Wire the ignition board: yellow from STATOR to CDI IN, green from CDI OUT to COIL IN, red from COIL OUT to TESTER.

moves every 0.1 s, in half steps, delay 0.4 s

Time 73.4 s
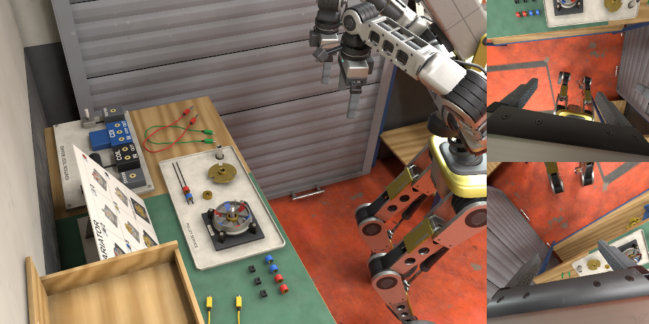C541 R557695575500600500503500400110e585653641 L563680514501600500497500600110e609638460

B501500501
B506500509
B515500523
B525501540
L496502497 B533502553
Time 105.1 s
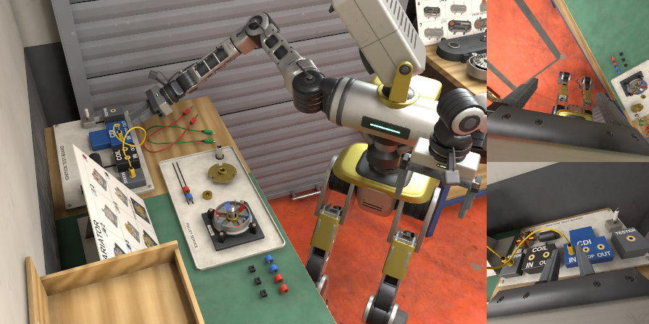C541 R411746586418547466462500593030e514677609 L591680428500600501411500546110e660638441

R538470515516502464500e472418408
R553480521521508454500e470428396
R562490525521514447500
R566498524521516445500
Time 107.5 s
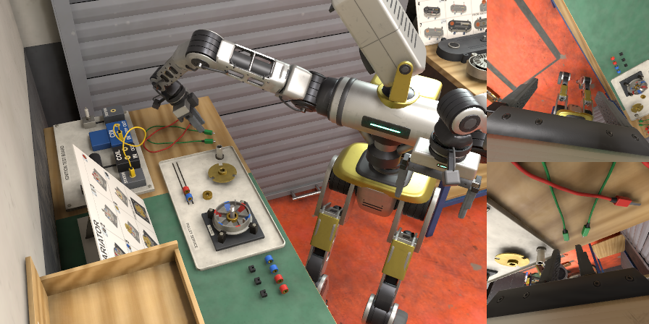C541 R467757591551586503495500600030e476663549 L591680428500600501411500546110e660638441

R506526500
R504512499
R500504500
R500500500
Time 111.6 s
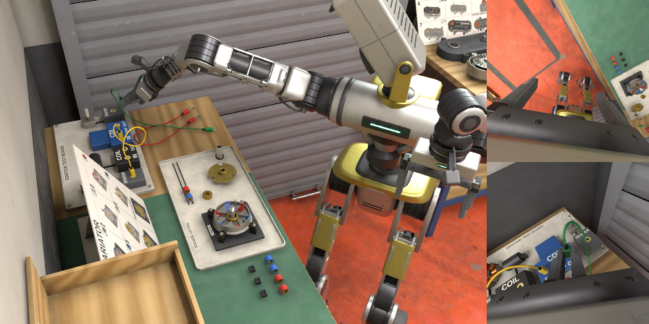C541 R399745603420559507509500600012e475666549 L591680428500600501411500546110e660638441

hold
hold
hold
R499508496
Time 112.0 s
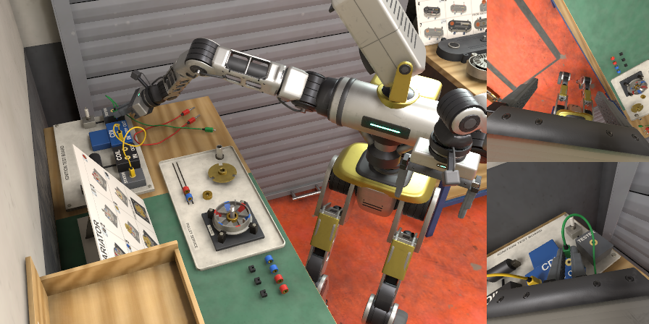C541 R394752603414550508509500600012e474674558 L591680428500600501411500546110e660638441

R498516494
R500520494
R500518494
R501518496
R499518498
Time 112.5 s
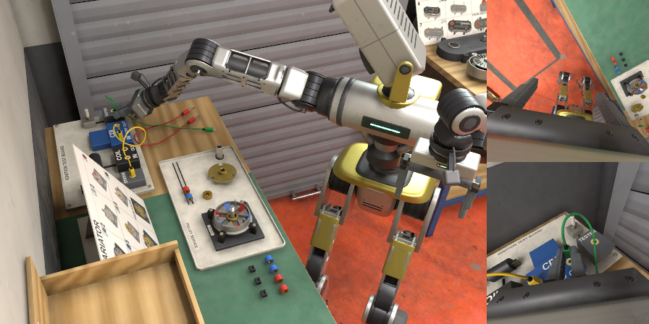C541 R394754602414550508509500600012e474674559 L591680428500600501411500546110e660638441

R500518500
R499518498
R499524498
R499528498
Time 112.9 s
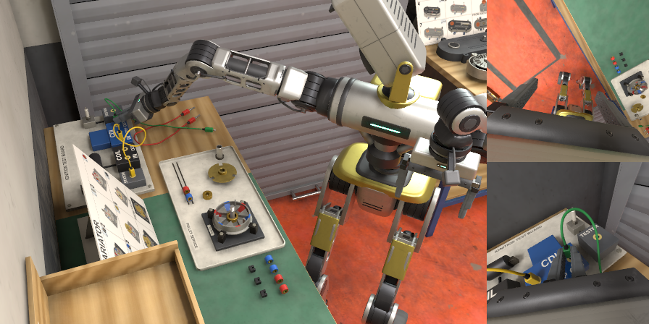C541 R394758601414550508509500600012e474676560 L591680428500600501411500546110e660638441

R500534500
R499536498
R499532498
hold
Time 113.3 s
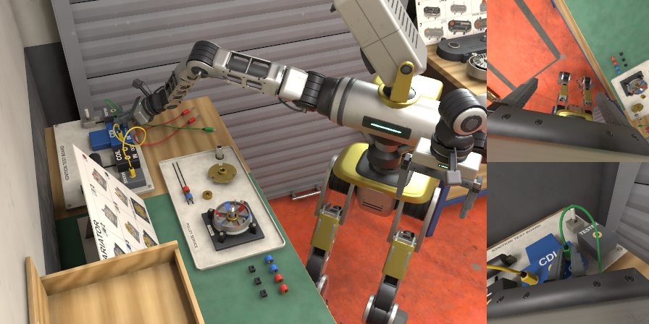C541 R394759601413548509509499600012e474678562 L591680428500600501411500546110e660638441

hold
R500524500
R500514500
R499504498
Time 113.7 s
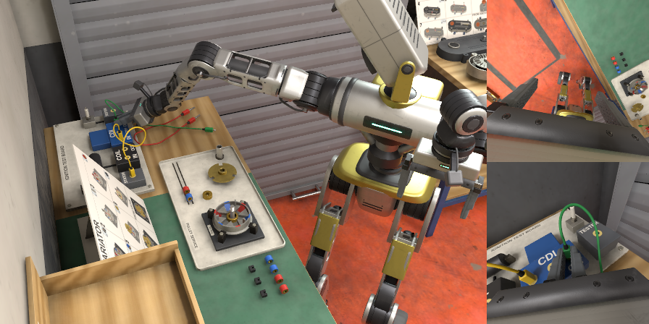C541 R394760601412547508509499600012e474680563 L592680428500600501411499546110e660638441

R499496498
hold
R499494498
hold
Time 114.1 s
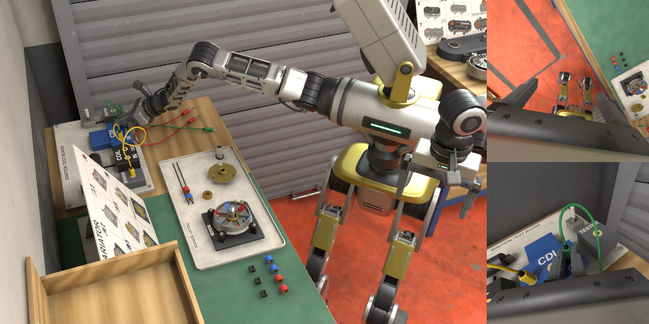C541 R394760601413548508509500600012e474679562 L591680428500600501411500546110e660638441

hold
R501494497499500503518
hold
R503496497500498500500
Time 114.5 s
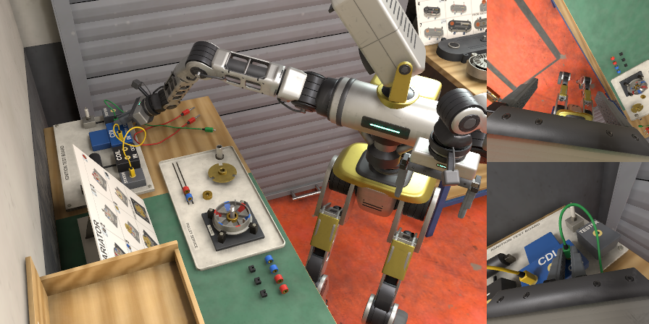C541 R394760601414550508509500600012e474678562 L591680428500600501411500546110e660638441

R504502501
R503502501
R506496500
R529478497
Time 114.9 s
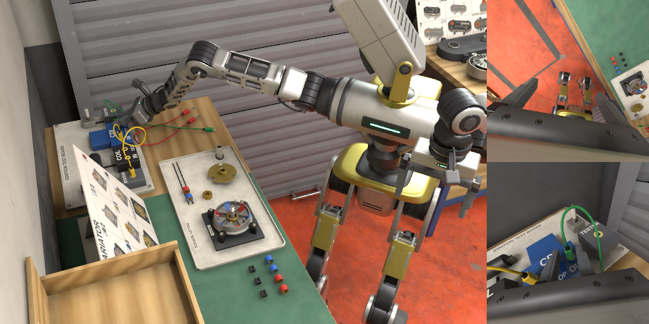C541 R394759601413549508509500600030e474678561 L591680428500600501411500546110e660638441

R551456497499502496500
R554428498498504480500
R549412504496506466500
R540420508495506464500
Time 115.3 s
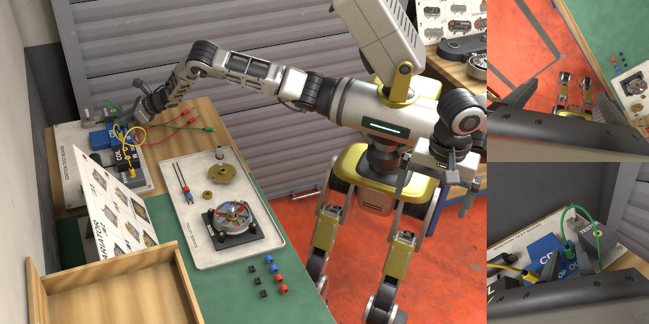C541 R395758601414550507508500600030e474677561 L591680428500600501411500546110e660638441

R535442510496506468500
R530454510497506470500
R533456506497506470500
R557464508494508460500e504490465
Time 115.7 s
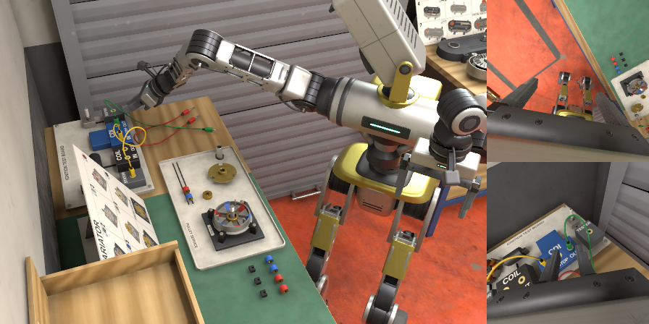C541 R406743601423563508511501599030e476663550 L591680428500600501411500546110e660638441

R585478509490508449500e496508466
R600496511488510441500
R603512514488510441500
R601530517486508441500
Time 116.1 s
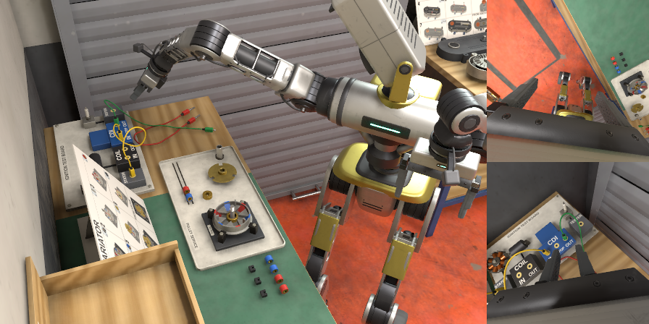C541 R414733602440579509515501599030e480654545 L591680428500600501411500546110e660638441

R596546519486508441500
R584560516484508442500e482546551
R574570509484508442500e484552564
R563578501482508443500e488560575
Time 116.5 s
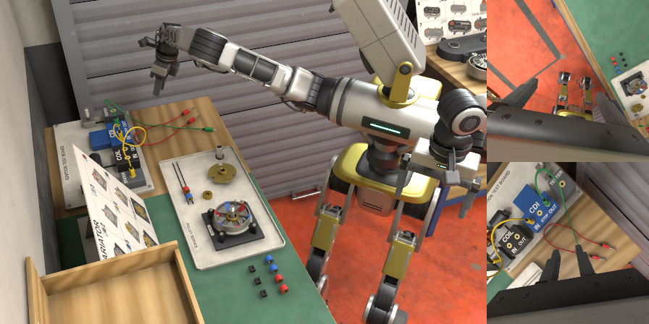C541 R434733605478597505523500597030e478657540 L591680428500600501411500546110e660638441

R554576500483510445500e496566581
R539562498484508457500e504558572
R527542498489506472500e505546549
R514520498495502485500e504524526
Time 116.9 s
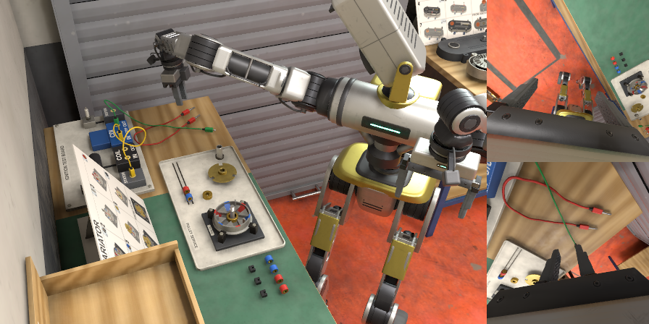C541 R452746608520598493529500596030e475666550 L591680428500600501411500546110e660638441

hold
hold
hold
hold
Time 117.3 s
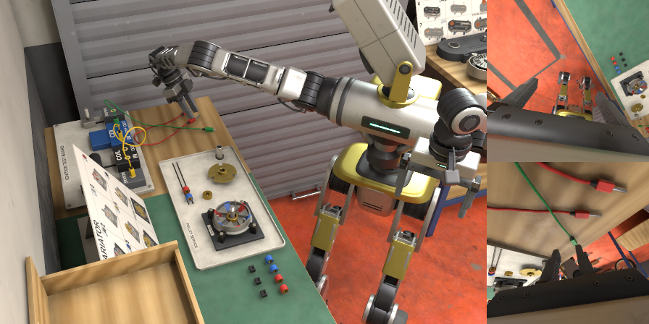C541 R460757608546587483534501594030e475678565 L591680428500600501411500546110e660638441

R523506499501486502500
R545512497501472502500
R548524493500472500500
R539538496500480500500
R529552497
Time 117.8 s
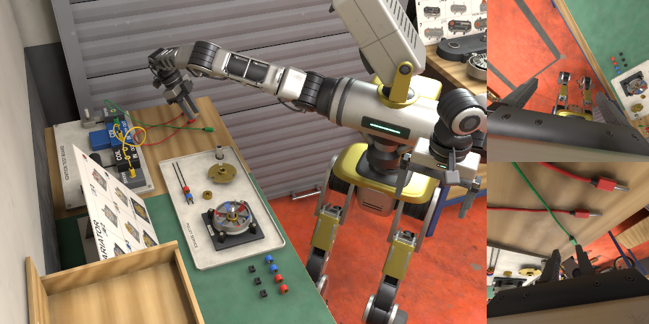C541 R460758608547587483533500594030e475679566 L591680428500600501411500546110e660638441

R520552498
R512540498
R506526498
R502514499
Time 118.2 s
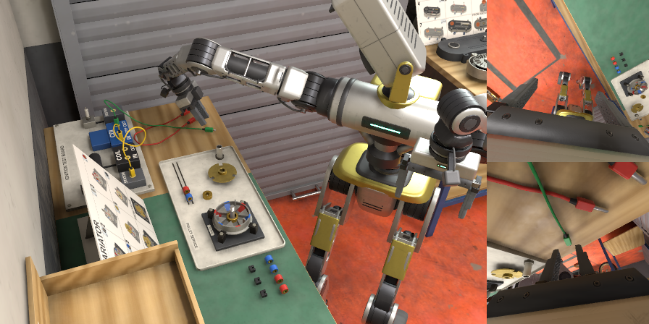C541 R469764607549587492516500599030e474675561 L591680428500600501411500546110e660638441

hold
hold
R500498500500498500470
hold
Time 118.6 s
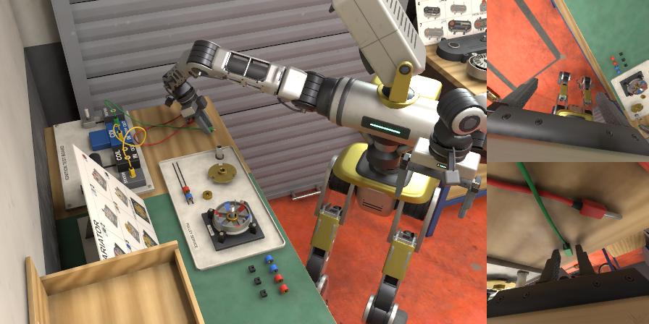C541 R472772606549587492516501599030e474678563 L591680428500600501411500546110e660638441

R500500500500500500500
hold
hold
hold
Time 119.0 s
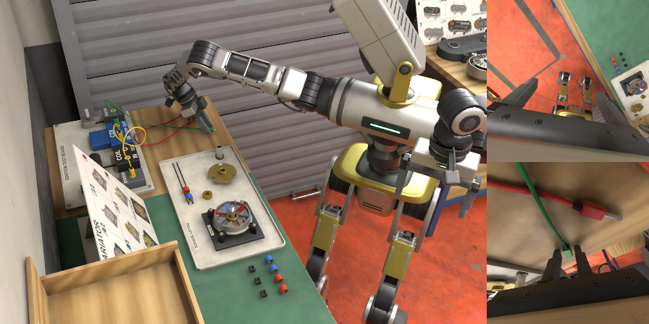C541 R472772606549587492515500599013e474678564 L591680428500600501411500546110e660638441

R499464496
R495426491502500499500
R482400476503500501500e499448444
R473396460501500504500e505442436
R459398450501500510500e512438436
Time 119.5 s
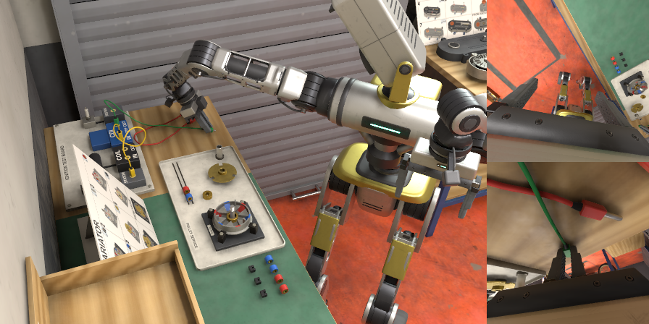C541 R472771606549587492516501599012e474678564 L591680428500600501411500546110e660638441

R449406443501500516500
R435416438503498524500
R422428438504496532500
R410442434507496542500e532448442
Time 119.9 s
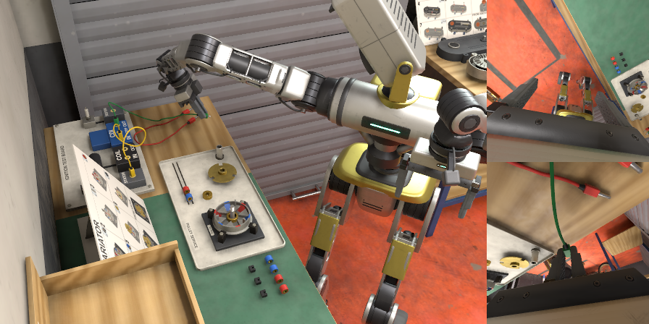C541 R467751600546588493515499599012e475667553 L591680428500600501411500546110e660638441

R408458432506498546500e532458442
R424476444506502538500
R448494460503504529500
R459502469503504524500
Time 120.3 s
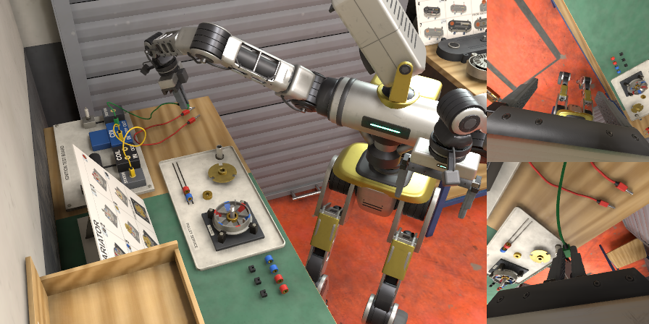C541 R453734587528596496513500599012e480654540 L591680428500600501411500546110e660638441

R463504469505506522500e524466509
R458506467506506525500e542440560
R440512456507508537500e546438582
R427518445510510551500e532464557
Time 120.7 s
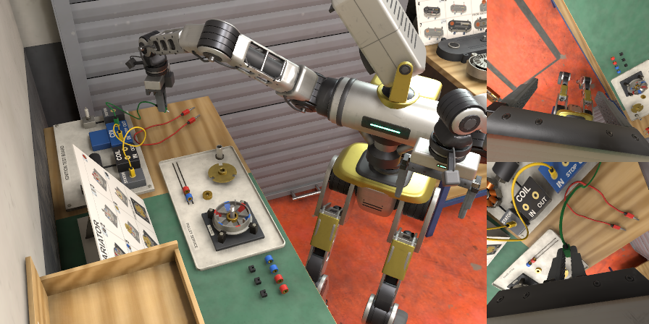C541 R438730576502600500515500599012e485647531 L591680428500600501411500546110e660638441

R429528447511508557500e512488517
R441536458512506559500
R456546474513504557500
R468552485515502556500
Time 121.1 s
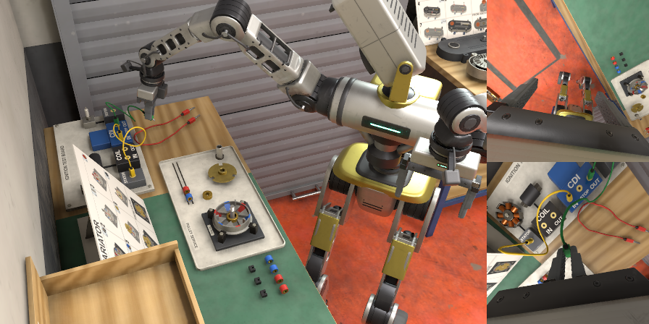C541 R427732568479598505520499598012e492637540 L591680428500600501411500546110e660638441

R476554491515502556500
R478550490515502554500
R483538493512500545500
R488524495508500531500
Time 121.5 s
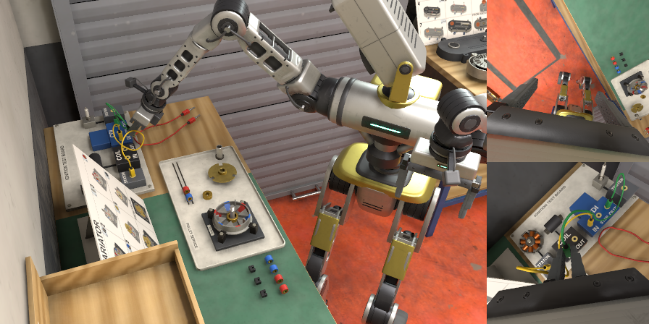C541 R416740559442580514524500597012e492638542 L591680428500600501411500546110e660638441

R493510498503500516500
R498502501502500506500
hold
hold
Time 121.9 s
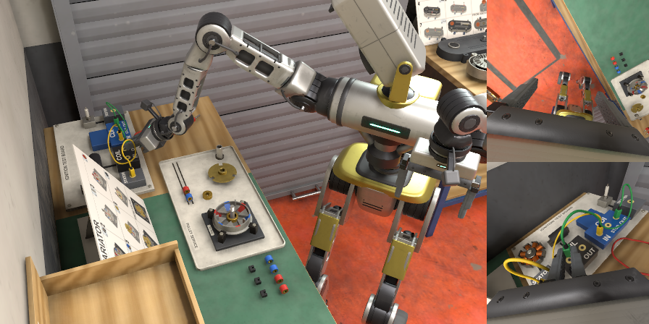C541 R412749557418554520524500597012e482650547 L591680428500600501411500546110e660638441

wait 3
R500506500
R499512498
R499516498
R499518496
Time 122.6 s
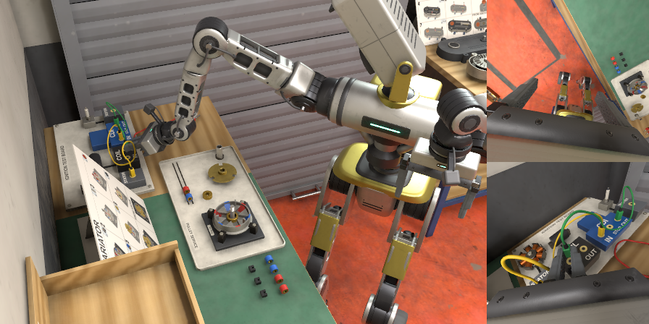C541 R411750557416550521524500597012e480654548 L591680428500600501411500546110e660638441

R499518498
R500518500e492516496
R500518500
R500518500
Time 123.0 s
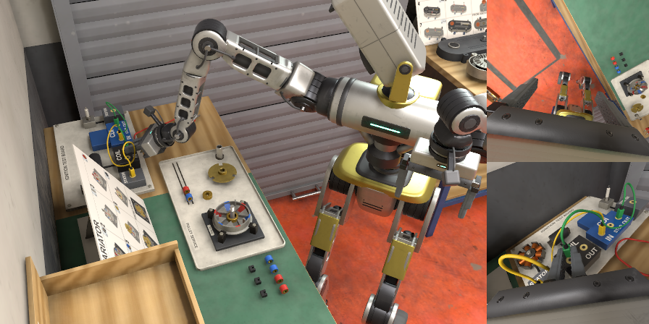C541 R411752556416549521524500597012e479656548 L591680428500600501411500546110e660638441

R501522502
R501526502
R501532502
R499536503
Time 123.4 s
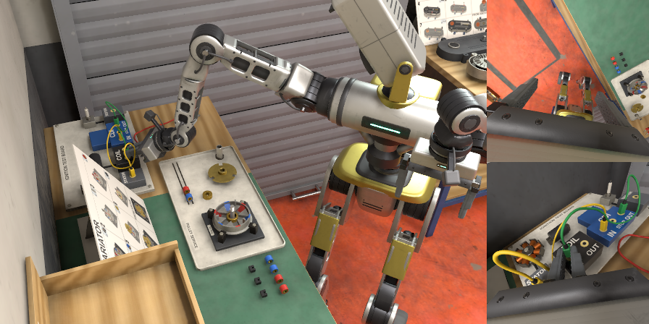C541 R411756556415549521524500597012e477659548 L591680428500600501411500546110e660638441

R499536503
hold
hold
R501520502
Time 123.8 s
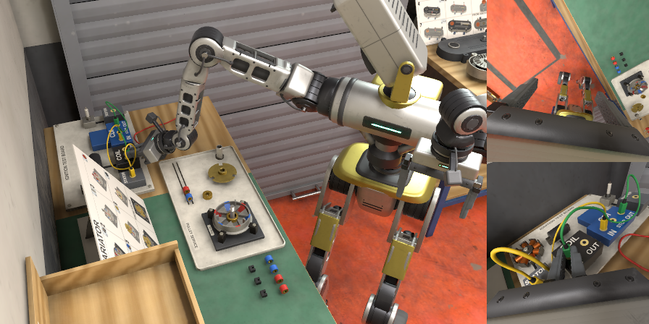C541 R411757556414547521524500597012e476662549 L592680428500600501411500546110e660638441

R501512502
R501502502
R501494502
hold
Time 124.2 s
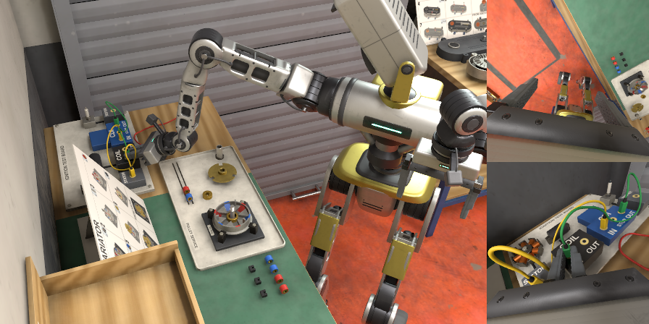C541 R411758556414546522524500597012e476663550 L592680428500600501411499546110e660638441

R501492502
hold
hold
R503492501503500501518
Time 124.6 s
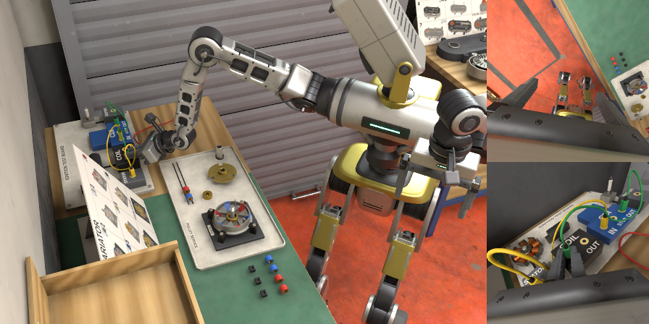C541 R411758556416550521524500597012e477661549 L591680428500600501411500546110e660638441

hold
hold
hold
R501498497
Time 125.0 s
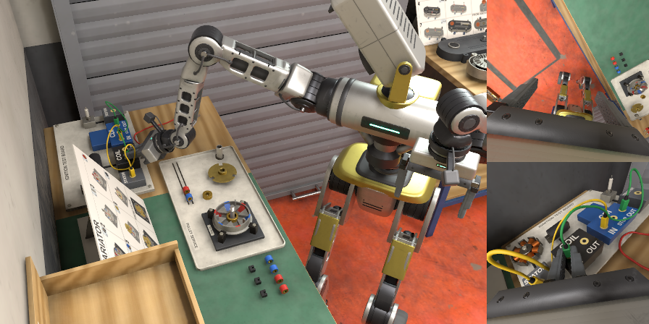C541 R411758556416550521524501597014e477660549 L590680428500600501411500546110e660638441

R508494498
R527478494
R543462491501496496500
R538444494498482486500
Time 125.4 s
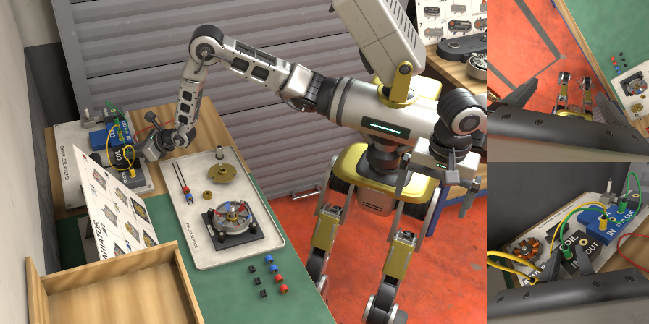C541 R411757556416550521524500597030e477660549 L591680428500600501411500546110e660638441

R521436502497466476500
R510438514496458468500
R507444521500456465500
R511454528502460466500
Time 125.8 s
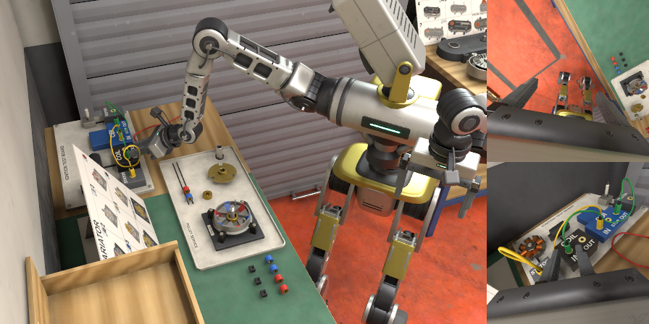C541 R418751554417552519521499598030e480654547 L591680428500600501411500546110e660638441

R517464535504462465500
R527472546508462464500
R537478558511460461500e562542619
R546486567515462460500e547546592
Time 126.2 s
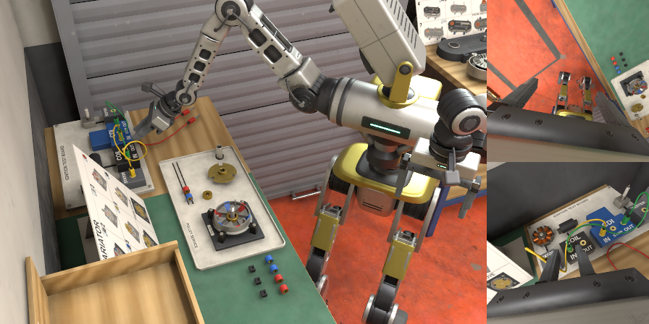C541 R420738557429570494491499600030e494638560 L591680428500600501411500546110e660638441

R550492573517462461500e527538559
R552498574520462462500
R554502573522460464500
R555508571525460465500
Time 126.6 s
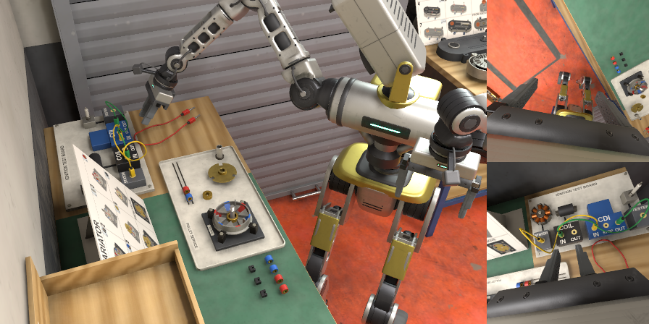C541 R426732568453587483464499593030e509642586 L591680428500600501411500546110e660638441

R555514571527460466500
R551524570528460470500
R546534567531460472500
R540548567534462475500e467500475
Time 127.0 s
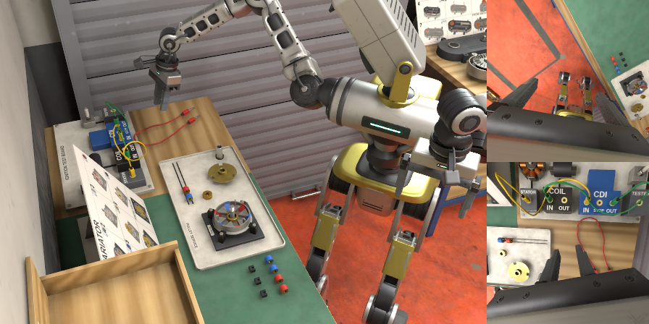C541 R437732585482598488438499579030e513648595 L591680428500600501411500546110e660638441

R532560563537464476500
R527570561540464479500
R521576561540464481500
R515566550536470487500
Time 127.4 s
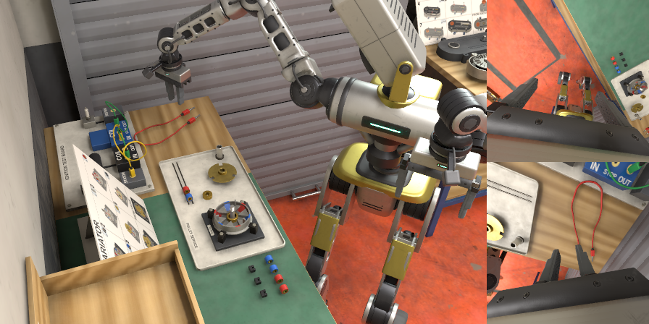C541 R448737599505600508418500557030e510648593 L591680428500600501411500546110e660638441

R511548534527480492500
R506526519515488495500
R502510508
hold
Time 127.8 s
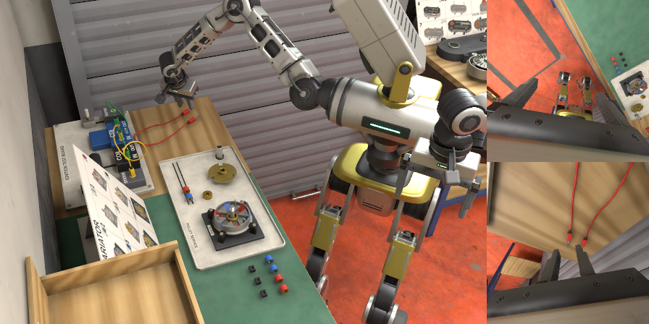C541 R453752613514592538406500534030e499651587 L591680428500600501411500546110e660638441

hold
hold
R498502501500514500500
R497504503500528500500
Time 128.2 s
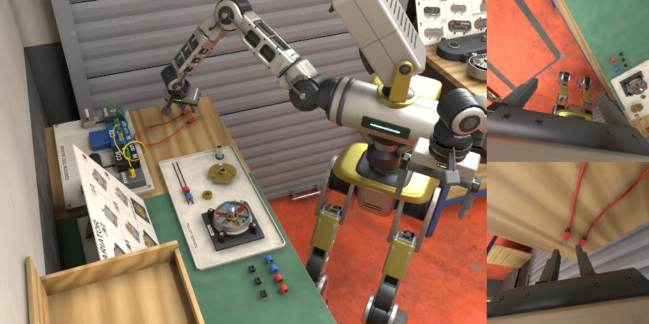C541 R454757616513587547404500526030e494655583 L591680428500600501411500546110e660638441

R497508505500534500500
R497506505502534499500
R497506503502534499500
R497508503500534500500
R500522508500528500500
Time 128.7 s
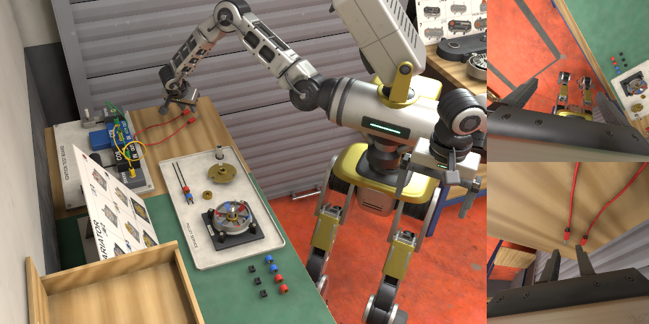C541 R454758616518587546407500536030e492656583 L591680428500600501411500546110e660638441

R504538511500520500500
R505550511
R507550510
R507540508500500500500
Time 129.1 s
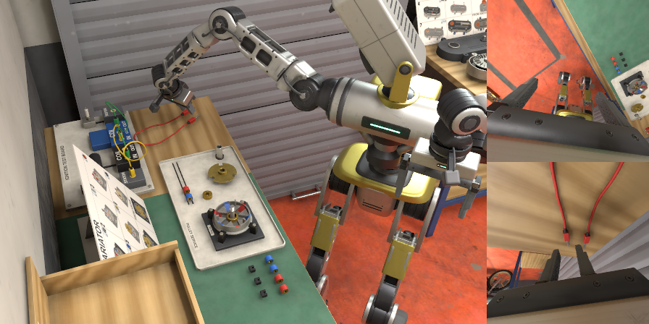C541 R453759617529587541419500558030e489662583 L591680428500600501411500546110e660638441

R506526505
R503512501
R500504500
hold
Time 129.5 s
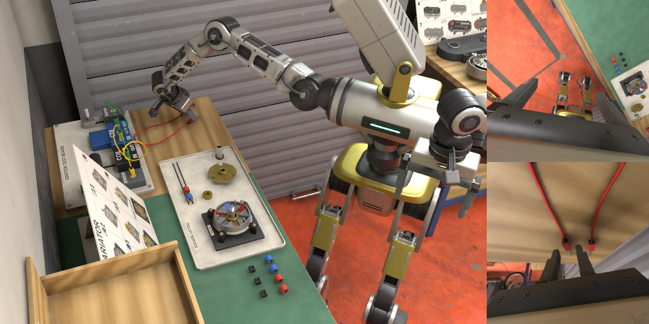C541 R454768620533587538424500565030e486670583 L591680428500600501411500546110e660638441

R500500500500500500470
hold
hold
hold
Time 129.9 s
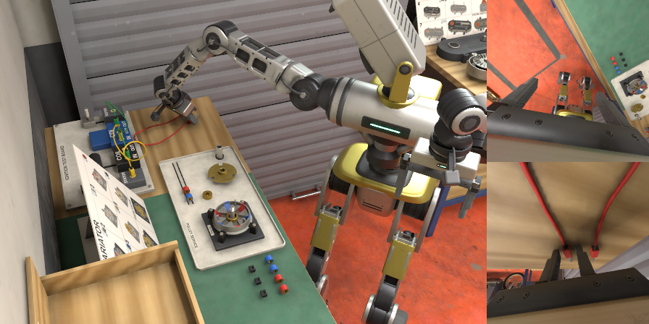C541 R455772620533587538424500565030e485672583 L591680428500600501411500546110e660638441

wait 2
R499464498499502503500
R500428492495504506500
R495402470485510513500
R492398448475516522500
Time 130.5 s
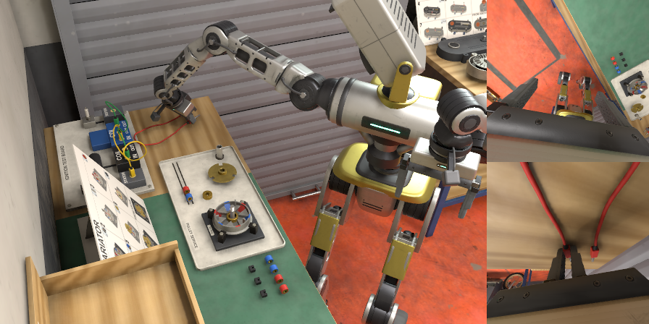C541 R455772620533587538424500565012e485672583 L591680428500600501411500546110e660638441

R487396437472522530500e577420526
R481398433470524532500
R469404428470526532500
R455410422471530534500
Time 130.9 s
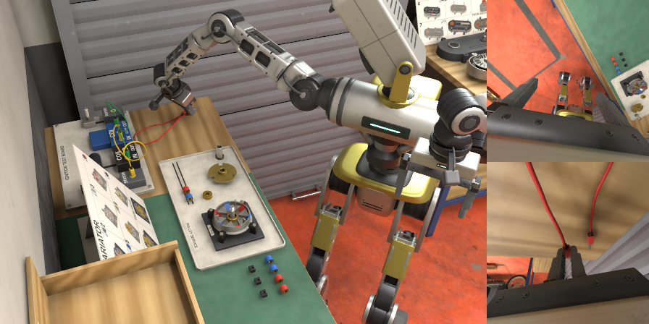C541 R455759617529590533427499568012e490662585 L591680428500600501411500546110e660638441

R440422420476534537500
R427432420478536538500
R420450424481536539500
R420464431481534541500
